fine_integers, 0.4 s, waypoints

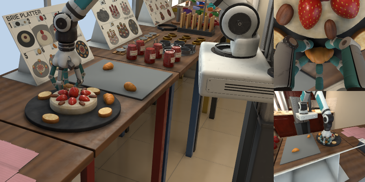R 644 -23 893, 0 0 -100, 90 -43 0, 52, tips 0 -35 146, 33 -11 146, 20 28 146, -20 27 146, -33 -11 146. Camera 211 1123 1413, 13 -91 -40, -99 -16 4
64363,-2305,89337,26606,16704,8,5201,0,-3456,14611,3267,-1065,14636,1978,2774,14603,-1951,2710,14598,-3318,-1076,14616

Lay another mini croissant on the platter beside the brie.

64324,-2512,91630,26606,16703,4,5334,0,-3467,14610,3298,-1096,14634,2017,2778,14686,-2059,2853,14679,-3314,-1090,14646
